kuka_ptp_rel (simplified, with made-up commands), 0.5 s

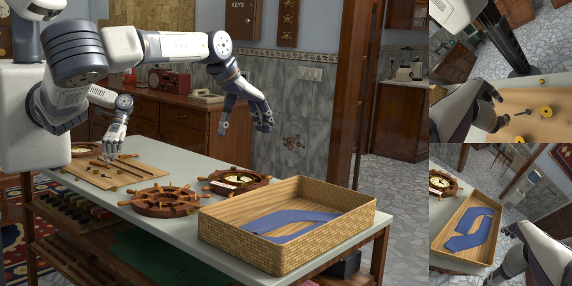R joints 27 119 -17 115 108 -54 18, 435 -449 354, 0 0 -100, 100 0 0, 96, tips 15 -12 123, 21 106 124, 4 106 125, -13 107 122, -28 104 102. L joints 90 67 -110 102 123 -81 -107, 389 304 83, -2 0 -100, 70 72 -1, 16, tips 15 -25 124, 15 -69 126, 6 -43 74, -10 -41 66, -21 -39 60. Torso joints 709. Base. Camera -231 -1323 599, 54 80 -25, 83 -55 3

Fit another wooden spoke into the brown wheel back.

R: PTP_REL {A1 0.10, A2 -0.05, A3 -0.41, A4 0.22, A5 -0.27, A6 0.31, A7 0.13}
L: PTP_REL {A1 -0.02, A2 4.93, A3 -0.27, A4 -13.71, A5 -6.36, A6 -15.03, A7 -25.72}
L: GRIP(15.7)
SET_torso({t1 2.3})
